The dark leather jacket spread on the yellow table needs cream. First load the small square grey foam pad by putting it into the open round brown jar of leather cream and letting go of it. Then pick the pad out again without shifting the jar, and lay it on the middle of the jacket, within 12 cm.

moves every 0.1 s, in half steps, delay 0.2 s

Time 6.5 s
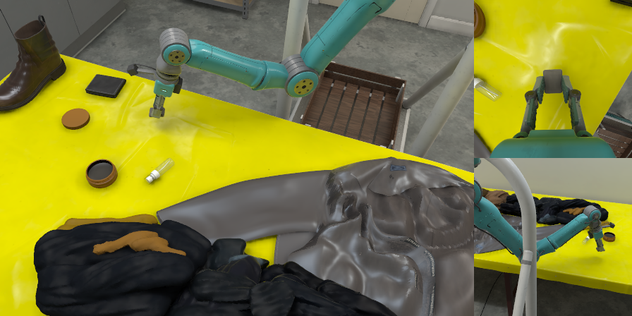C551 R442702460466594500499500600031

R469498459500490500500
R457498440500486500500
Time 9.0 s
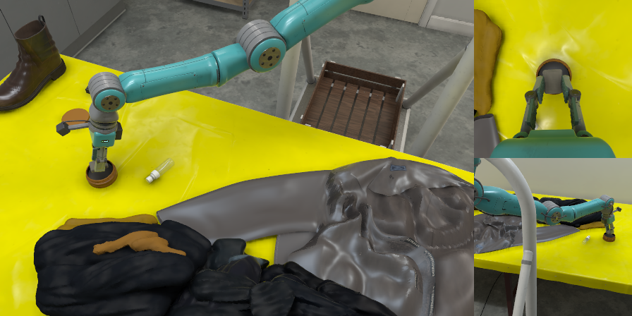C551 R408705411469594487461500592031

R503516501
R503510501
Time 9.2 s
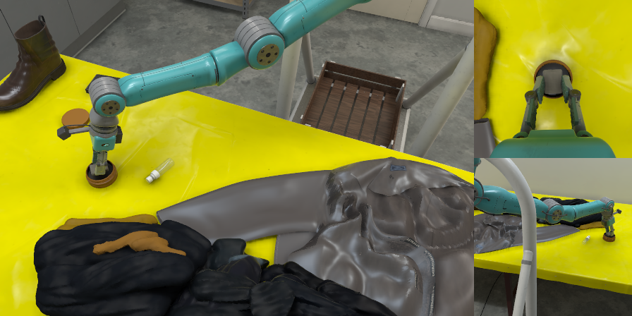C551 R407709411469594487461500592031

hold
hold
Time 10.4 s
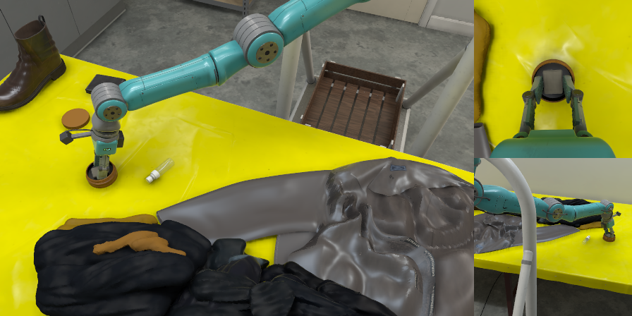C551 R407712411469594487461500592037

R503472501
R503472501
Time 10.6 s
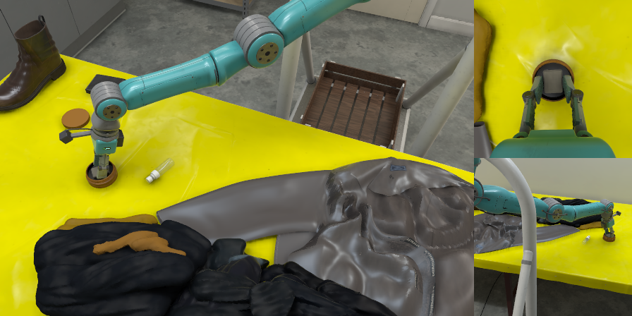C551 R407711411469594487461500592037

R501478502
R503486501
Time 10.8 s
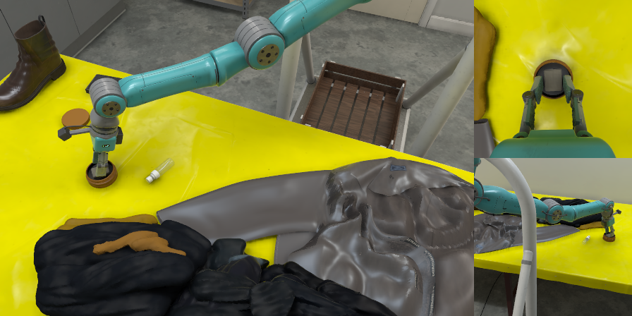C551 R407708411469594486461500592037

R503492501
hold
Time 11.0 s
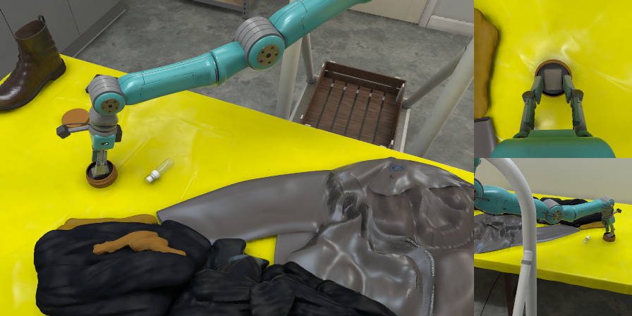C551 R407706411469594487461500592037

hold
hold
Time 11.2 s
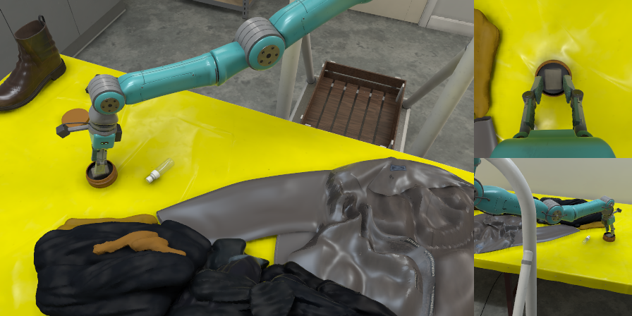C551 R407706411469594487461500592037

R503504501
R503512501
R503518501
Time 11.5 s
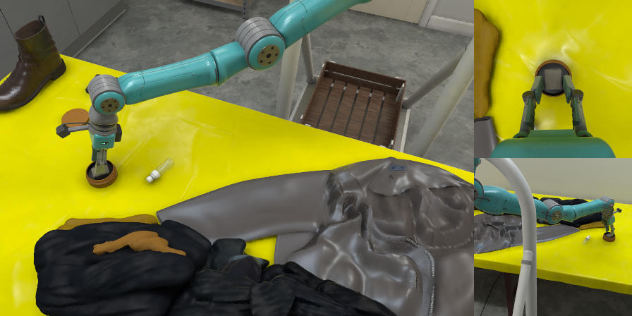C551 R407706411469594487461500592037

R503520501
R501514502
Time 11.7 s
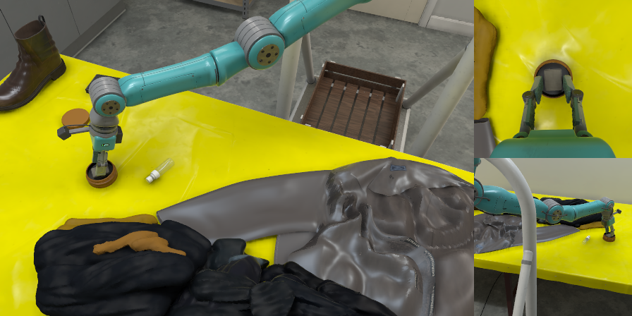C551 R407709411469594487461500592037

R501508502
hold
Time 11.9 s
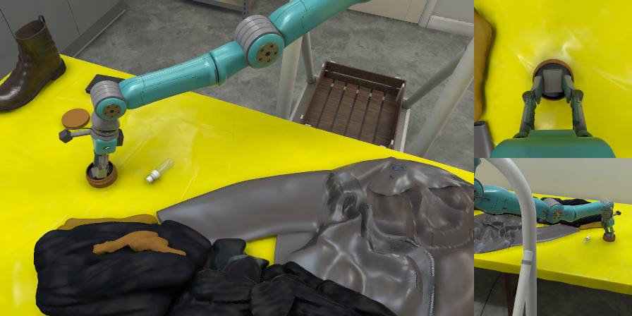C551 R407711411469594487461500592037

hold
hold
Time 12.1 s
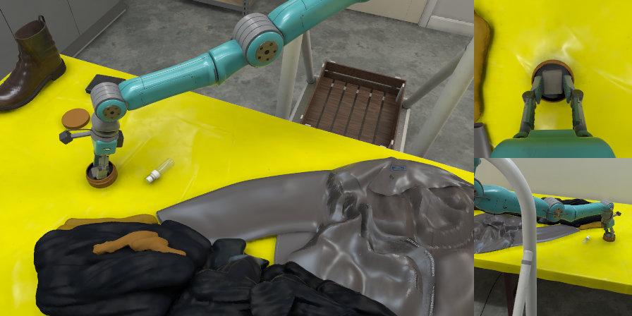C551 R407712411469594487461500592037

hold
R504496500501500502494
hold
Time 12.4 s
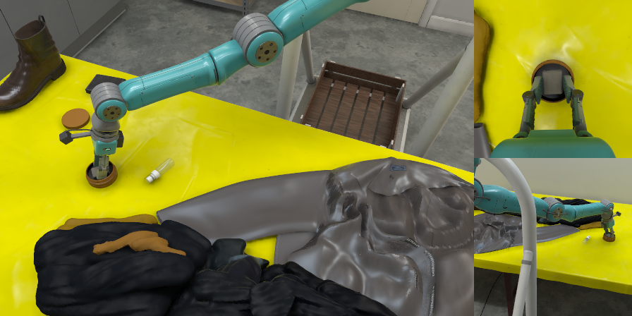C551 R407712411469594487461500592037

hold
hold
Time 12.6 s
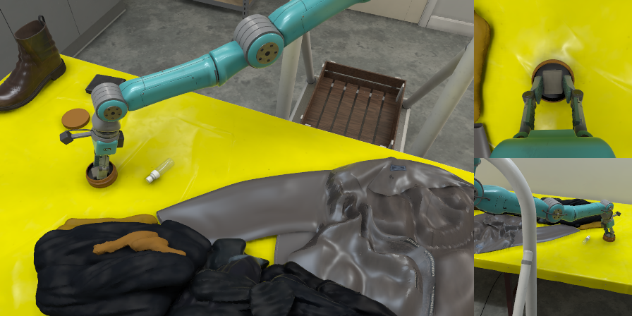C551 R407712411468594487461500592037

hold
R501496502500500500497
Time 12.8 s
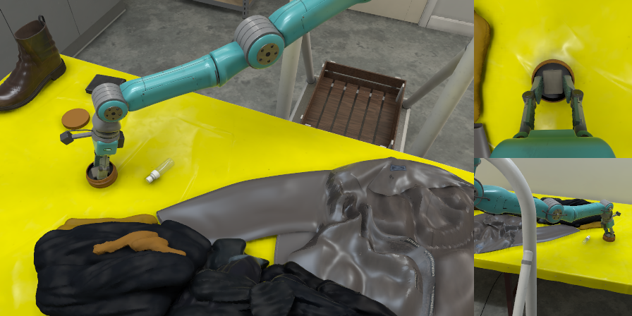C551 R407712411468594487461500592036

hold
hold
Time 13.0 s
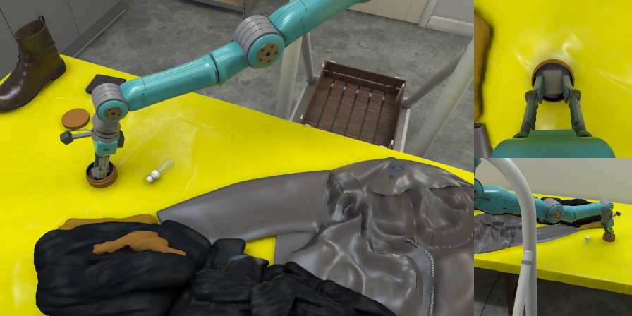C551 R407712411468594487461500592030

hold
R503486501
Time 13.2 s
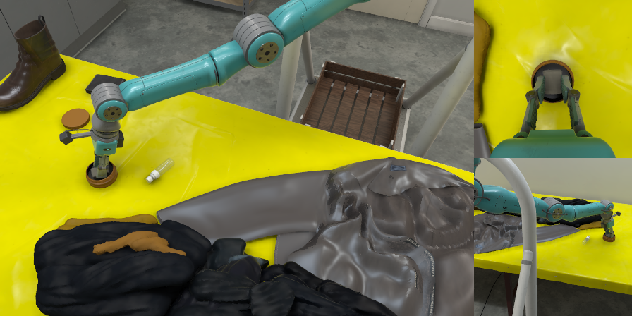C551 R407712411468594487461500592029

R503472501
R503458501
R504448500
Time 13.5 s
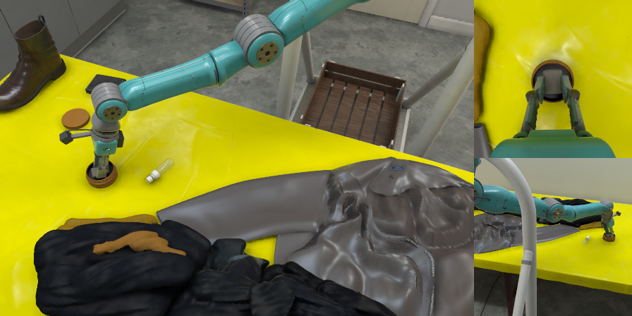C551 R407711411468594487461500592029

R514442498
R524440496500498500500
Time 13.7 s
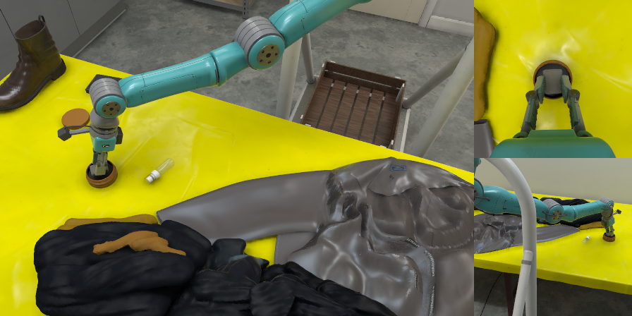C551 R407707411468594487461500592029

R534452494500496500500
R538470493498496501500
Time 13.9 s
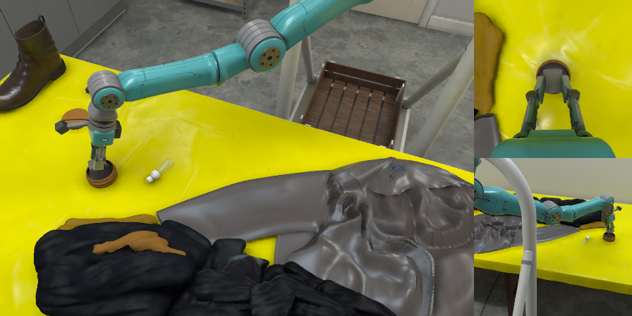C551 R408701411468594487461500592029

R526486495
hold
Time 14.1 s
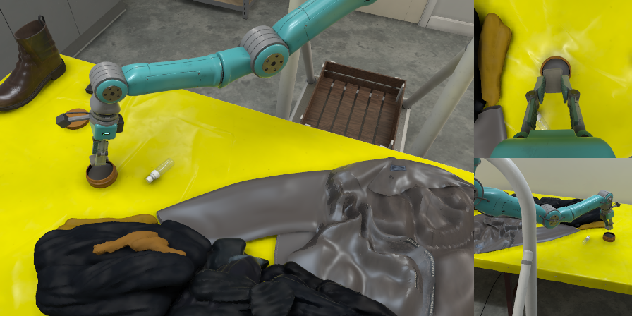C551 R411696410468594486460500591029

hold
hold
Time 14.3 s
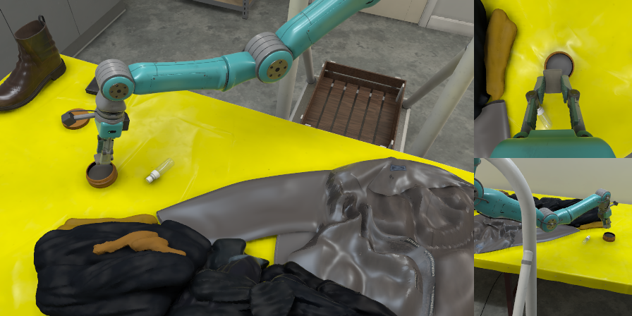C551 R414694410468594485459500591029

R532494493500496500500
R565492485500494500500
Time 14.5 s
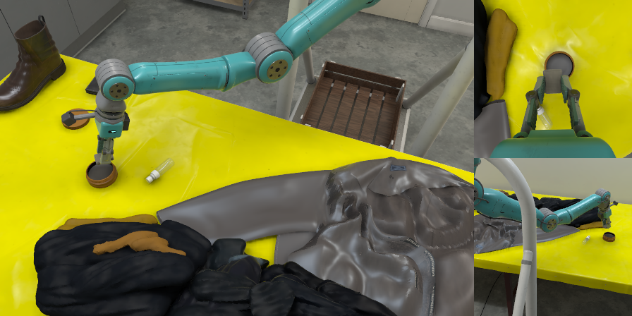C551 R414694410468594485459500591029

R589496480500492500500
R601496477498490501500
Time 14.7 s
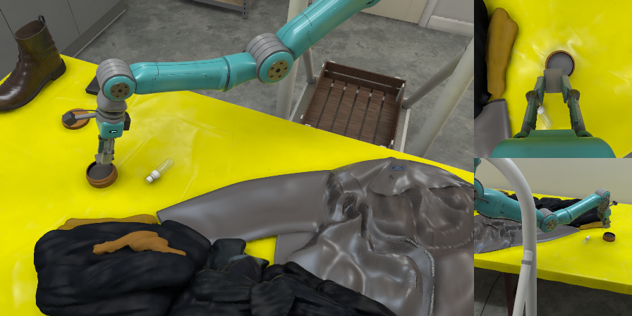C551 R417694409469594485458500591029

R608496474498488501500
R609496475498488501500
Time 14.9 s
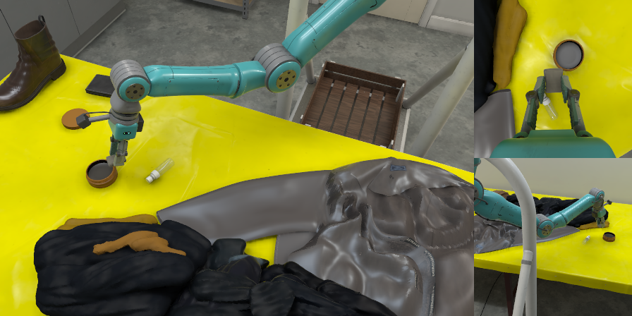C551 R426693407469594484455500589029

R609496475500488500500
R609496475499488498500
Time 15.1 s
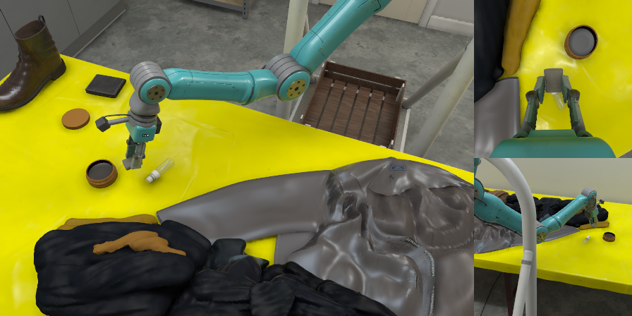C551 R438693404469593482451501587029

R610496473497488499500
R608496474498488501500
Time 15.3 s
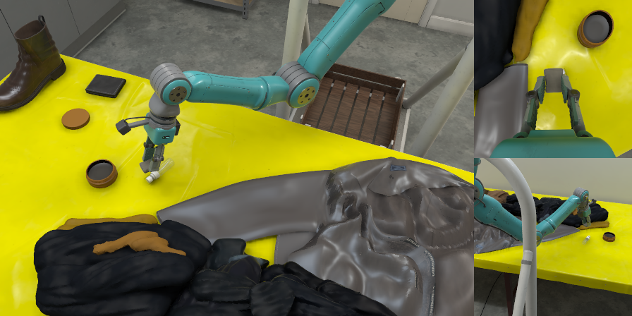C551 R450693402469593480448501585029

R608496474500488500500
R609496475499490498500
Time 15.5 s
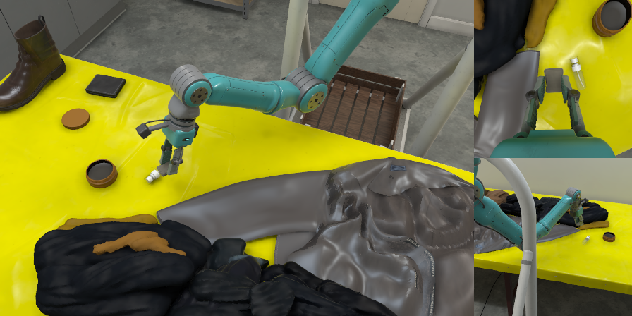C551 R462693399470593478444501583029

R609496475497490499500
R609494475498488501500
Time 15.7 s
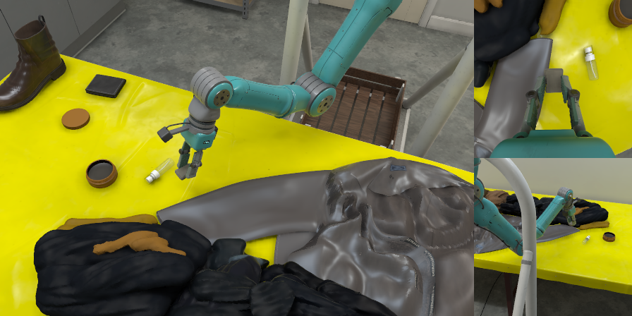C551 R473692396471593477440501580029

R609494475500488500500
R608496474499488498500
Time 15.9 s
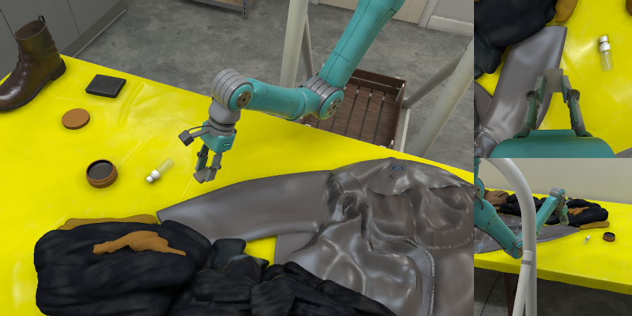C551 R485692393471592475437502578029

R610496473497488499500
R611496475498488501500
